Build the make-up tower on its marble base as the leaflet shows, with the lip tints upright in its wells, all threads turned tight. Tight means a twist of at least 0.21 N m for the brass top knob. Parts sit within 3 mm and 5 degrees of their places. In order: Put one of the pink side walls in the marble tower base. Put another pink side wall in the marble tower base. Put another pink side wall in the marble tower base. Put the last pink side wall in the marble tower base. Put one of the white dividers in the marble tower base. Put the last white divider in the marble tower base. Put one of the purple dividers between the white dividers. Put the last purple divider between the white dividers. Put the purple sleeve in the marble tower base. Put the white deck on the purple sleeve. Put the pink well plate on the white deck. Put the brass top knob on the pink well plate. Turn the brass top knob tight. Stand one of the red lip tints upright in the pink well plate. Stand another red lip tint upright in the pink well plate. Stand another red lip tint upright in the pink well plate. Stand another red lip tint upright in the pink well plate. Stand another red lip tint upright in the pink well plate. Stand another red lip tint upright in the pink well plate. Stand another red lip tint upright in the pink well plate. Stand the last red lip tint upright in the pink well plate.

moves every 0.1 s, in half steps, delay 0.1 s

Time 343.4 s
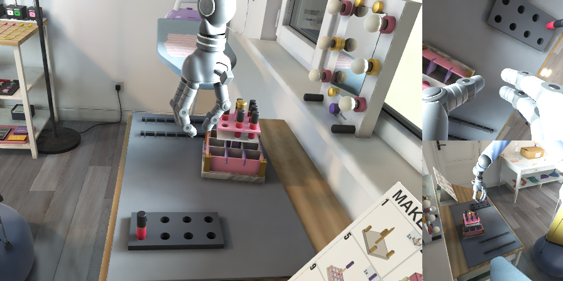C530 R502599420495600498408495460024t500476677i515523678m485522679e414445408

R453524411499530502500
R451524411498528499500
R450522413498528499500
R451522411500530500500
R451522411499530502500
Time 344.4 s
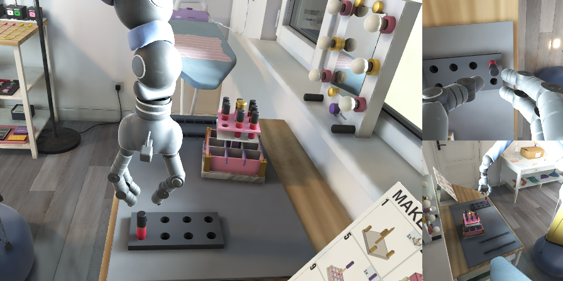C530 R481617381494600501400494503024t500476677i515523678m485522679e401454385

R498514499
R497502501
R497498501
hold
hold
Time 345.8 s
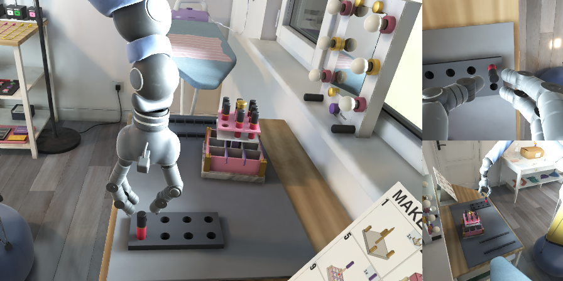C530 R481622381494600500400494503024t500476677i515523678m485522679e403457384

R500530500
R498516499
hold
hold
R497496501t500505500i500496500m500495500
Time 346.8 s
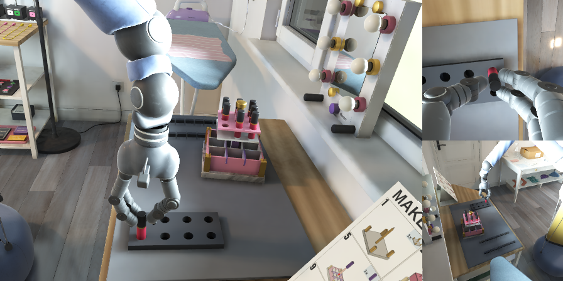C530 R482626381494600501400494503011t500482677i515517678m485515679e405460384

Rt500501500i500494500m500498499
Rt500503499i500498499m500497498
Rt500506497i500497498m500495497
Rt500509497i500496498m500494498
Rt500507497i500497498m500495498
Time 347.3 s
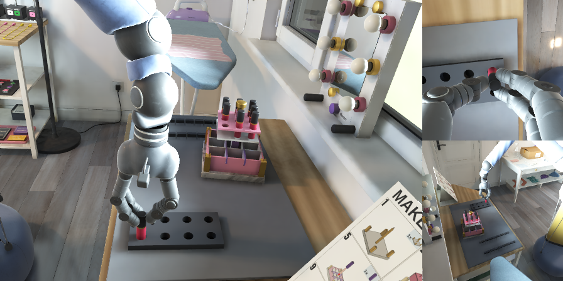C530 R481626381494600501400494503007t500484677i515514678m485513678e405460384

hold
Ri500496498
hold
hold
R497474501
R501450504500502500500
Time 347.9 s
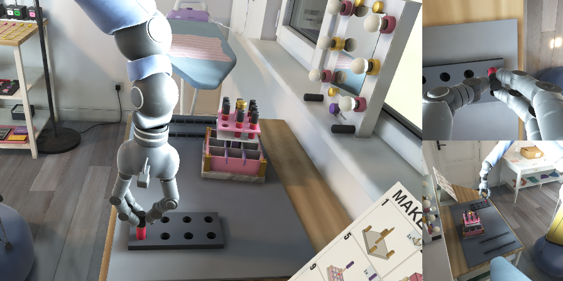C530 R481626381494600501400494503006t500485676i515514678m485513678e404459384

R512432523501514498500m500494498
R523430545501526498500
R532444558498534499500t500507497
R536462564500538500500i500495498
R538470567500538500500t500508497m500493498
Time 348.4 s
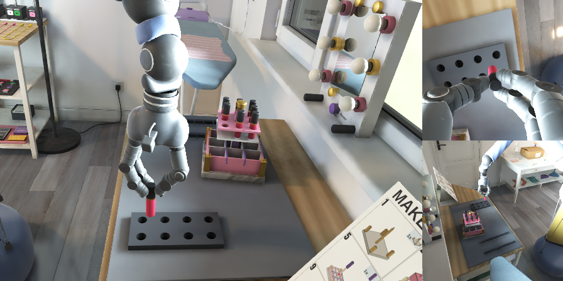C530 R488610392495600501404495527006t500485676i515514678m485513678e401454385

R538468567500538500500i500494498
R536468566500538500500
R535468568501540498500
R536468566501538498500
R536468566502538501500
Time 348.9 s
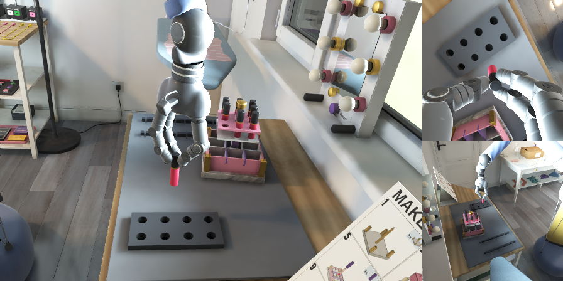C530 R498603409497600502418496557006t500485676i515514678m485513678e406458386

R536470566502538501500
R536470564500538500500
R536468564501538498500
R536468566503538499500
R536468566503538499500
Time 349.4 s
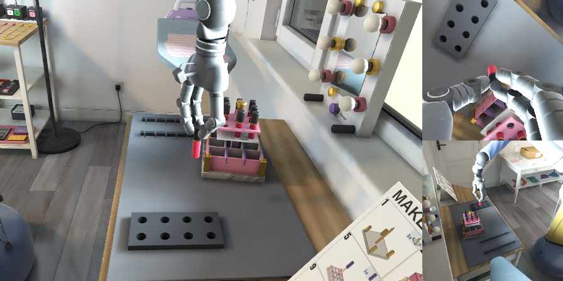C530 R508595426498600504443496582006t500485676i515514678m485513678e413463388

R536468566502540501500
R536468566502538501500
R536468566502538501500
R534470565502538501500
R533474563502536501500
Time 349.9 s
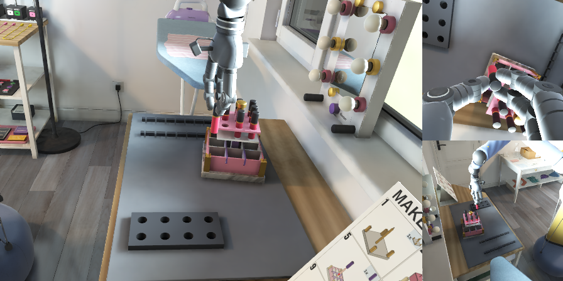C530 R519587444500600506477494597006t500485676i515514678m485513678e423469394

R523494545503526499500
R513514525501516498500
R505516510501508498500
R501506504
hold
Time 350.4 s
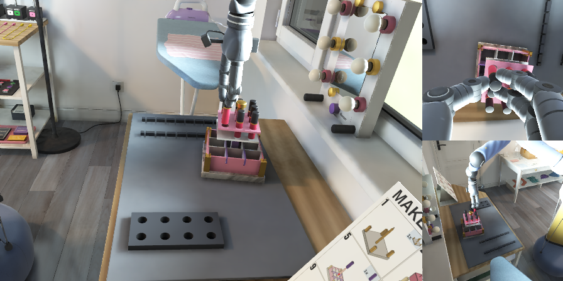C530 R524589453501600506494494600006t500485676i515514678m485513678e428474396

hold
hold
hold
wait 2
R494496498
hold
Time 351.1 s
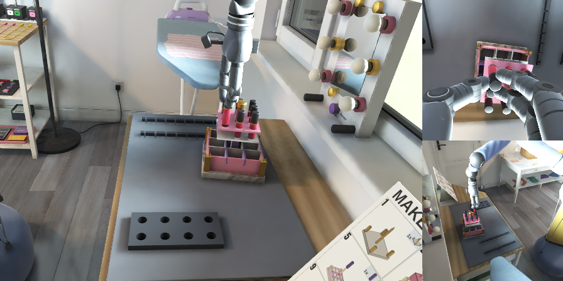C530 R524589453501600507494493600006t500485676i515514678m485513678e428474396

hold
hold
R497500501501500498500
R496504501501500496500
R496508501
R496508501
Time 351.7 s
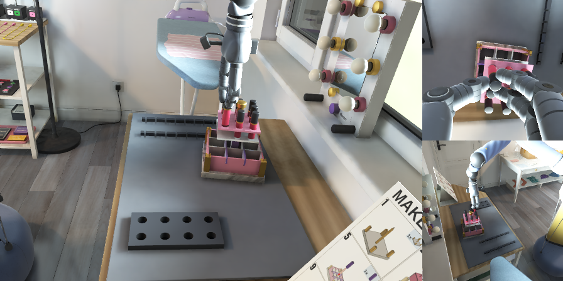C530 R523590453503600507494493600006t500485676i515514678m485513678e427475394

R497512501
R498514499
R496516499
R496514499
R496510499
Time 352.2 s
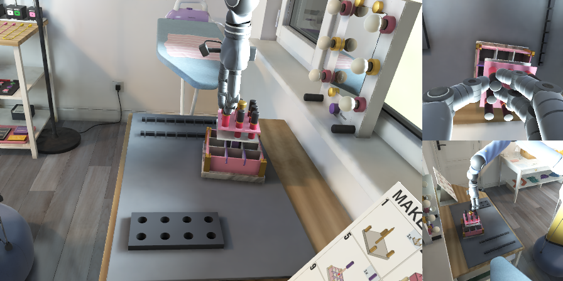C530 R523594453503600507494493600006t500485676i515514678m485513678e428478394

R498504499
R496500501
R496498501
hold
hold
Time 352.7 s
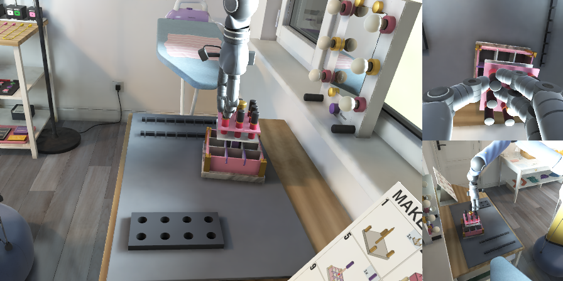C530 R523596453503600507494493600006t500485676i515514678m485513678e428478393

Rt500504499i500498500m500497499
Rt500501500i500499500m500499500
Rt500498500i500501500m500502500
Rt500497500i500503500m500503500
Rt500496499i500504499m500504499
Rm500503500
Rt500499500i500502500m500504500
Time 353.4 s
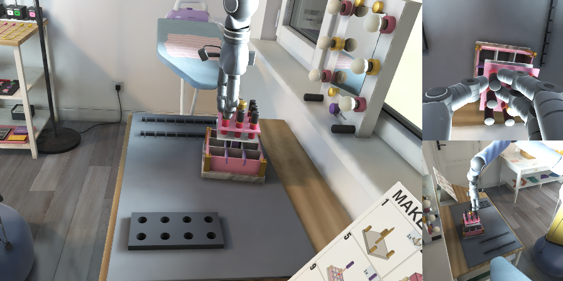C530 R523596453503600507494493600013t500481676i515517678m485516678e429478394

hold
Rm500502500
hold
hold
R498476499t500499500
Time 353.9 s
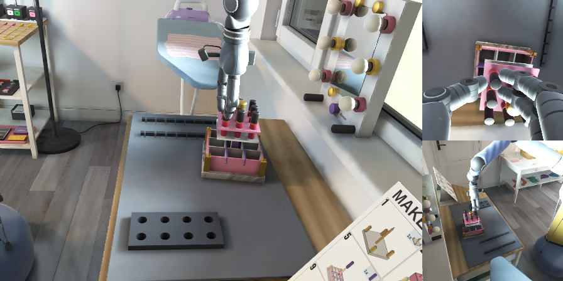C530 R523596453503600507494493600016t500481677i515519678m485519678e429478394

R494452500
R482424503498500499500e484460510
R465408504t500496500i500504500m500504500e474448509
R441414508496500501500t500488500i500512500m500512500
R419430510494500505500t500484500i500516500m500516500
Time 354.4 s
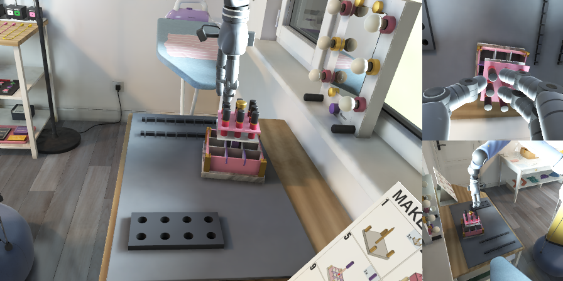C530 R519580454503600506494494600020t500478677i515520678m485521678e421466393

R410438511494500505500
R412442512494500505500
R428454509494500505500e465450510
R449468507e471444524
R472484504e486464523
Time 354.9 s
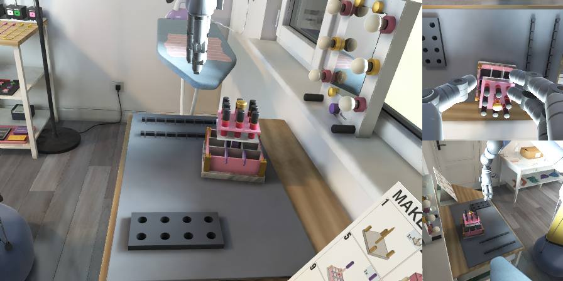C530 R498566456501600500494500600049t500463677i515535678m485535678e408452393

R489494501499500502500e501492511
hold
R498498499
hold
hold
